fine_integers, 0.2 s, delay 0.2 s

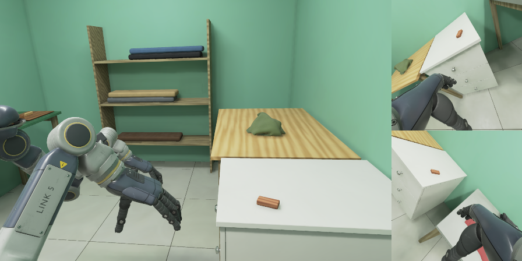R 503 -191 395, 0 0 -100, 100 0 0, 96, tips 15 -12 123, 21 106 124, 4 106 125, -13 107 122, -28 104 102. L 490 234 242, 0 0 -100, -100 0 0, 96, tips 15 12 123, 21 -106 124, 4 -106 125, -13 -107 122, -28 -104 102. Base. Camera 521 -678 747, 18 94 -30, 98 -20 -4
50299,-19081,39455,-22206,-22198,3,9600,1492,-1202,12307,2112,10564,12424,393,10632,12533,-1256,10667,12163,-2816,10435,10223,48973,23410,24236,22203,-22197,-26,9600,1504,1199,12309,2111,-10567,12423,400,-10621,12530,-1255,-10690,12154,-2815,-10437,10222,0,0,0

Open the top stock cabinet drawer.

50300,-19089,39480,-22217,-22198,1,9600,1492,-1200,12307,2112,10562,12425,393,10631,12533,-1256,10666,12164,-2816,10434,10224,48925,23418,20164,22201,-22219,-6,9600,1504,1199,12308,2111,-10567,12423,400,-10621,12530,-1255,-10690,12154,-2815,-10437,10222,0,0,0
